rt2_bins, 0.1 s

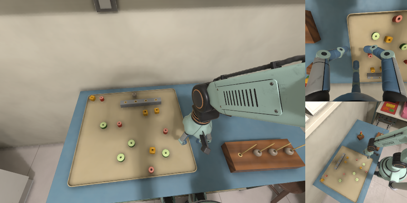R 255 26 954, -1 -1 -100, 55 84 -1, 44, tips 0 -30 147, 26 15 146, -26 15 146. Base. Camera 50 201 1469, 61 -7 -79, -11 -99 0

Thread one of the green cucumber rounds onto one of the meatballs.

0 132 146 123 128 128 128 175 128 128 128 128 128 128 128 128 128 128 128 128
